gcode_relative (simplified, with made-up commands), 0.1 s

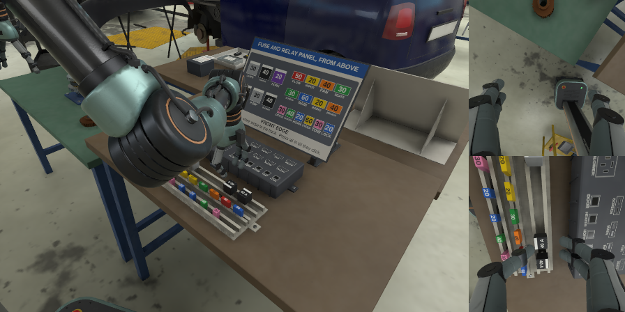R 368 -441 950, 5 -3 -100, 90 -44 6, 38, tips 0 -28 145, 12 27 146, -12 27 147. L 513 360 1084, 0 0 -100, 0 -100 0, 126, tips 0 75 145, 12 -74 147, -12 -74 147. Base. Camera -226 -625 1442, 78 23 -59, 29 -96 1

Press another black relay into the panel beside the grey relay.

T1 G91 G1 X-1.6 Y-0.2 Z-4.9 A0.0 B0.0 C0.0 S38.4
